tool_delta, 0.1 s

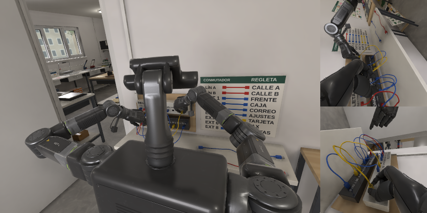R 95 408 929, 19 76 62, -94 -4 33, 0, tips 18 37 124, 16 59 126, 7 45 63, -10 43 56, -22 41 51. L -157 430 845, 4 77 64, -100 0 6, 9, tips 15 -30 124, 15 -64 126, 6 -44 74, -10 -41 65, -21 -39 59. Base. Camera 1456, -4 36 93, 99 10 0

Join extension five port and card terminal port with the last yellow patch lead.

R493496507500494499499t501533484i507466482m500500500r499500500l501500500 L500500500500500500501t500500500i500501499m500500500r500500500l500500500 B500500500
